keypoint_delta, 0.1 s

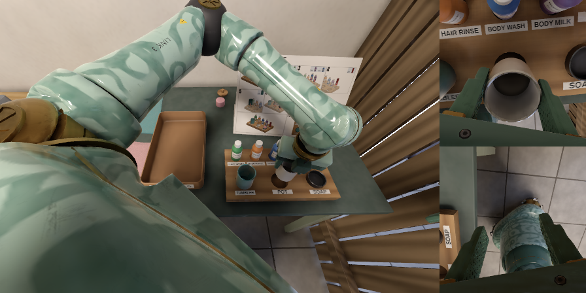R 447 340 32, -1 100 -2, 34 -1 -94, 59. L 201 412 217, 5 99 13, 95 0 -30, 53. Base. Head 42 55. Camera 1349, 0 82 58, 100 0 0

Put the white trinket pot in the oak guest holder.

R500500500 L500528499496499502505499499 B500500500
